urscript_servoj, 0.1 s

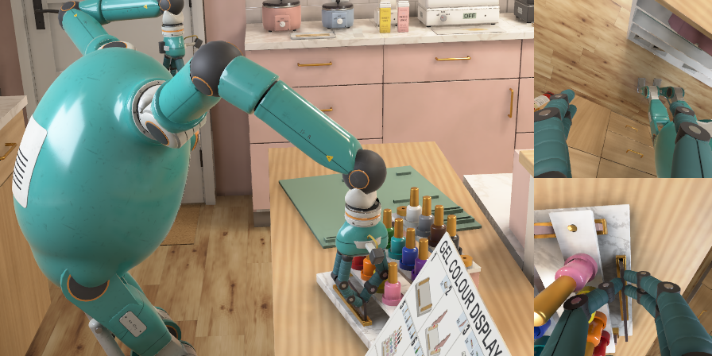R joints 54 127 -86 83 142 -57 143, 234 -698 68, 1 7 -100, -99 15 0, 0, tips 0 -8 145, 12 8 146, -12 8 146. L joints 121 125 -75 143 -60 95 -44, 265 349 218, 0 0 -100, 0 -100 0, 126, tips 0 75 145, 12 -74 147, -12 -74 147. Torso joints 415. Base. Camera -411 -1786 750, 38 86 -34, 91 -42 -4
servoj([0.9427, 2.2119, -1.4989, 1.4563, 2.4852, -0.9874, 2.4894]) # right
rq_move(255) # right
set_thumb([0.000, -0.008, 0.145]) # right
set_index([0.012, 0.008, 0.146]) # right
set_middle([-0.012, 0.008, 0.146]) # right
servoj([2.1128, 2.1769, -1.3056, 2.4889, -1.0544, 1.6656, -0.7663]) # left
rq_move(0) # left
set_thumb([0.000, 0.075, 0.145]) # left
set_index([0.012, -0.074, 0.147]) # left
set_middle([-0.012, -0.074, 0.147]) # left
set_torso([0.415])
set_base([0.000, 0.000, 0.0000])

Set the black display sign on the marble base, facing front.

servoj([0.9425, 2.2022, -1.5041, 1.4422, 2.4896, -0.9876, 2.4806]) # right
set_thumb([0.000, 0.011, 0.135]) # right
set_index([0.012, -0.009, 0.138]) # right
set_middle([-0.012, -0.009, 0.138]) # right
set_base([0.000, 0.000, -0.0001])
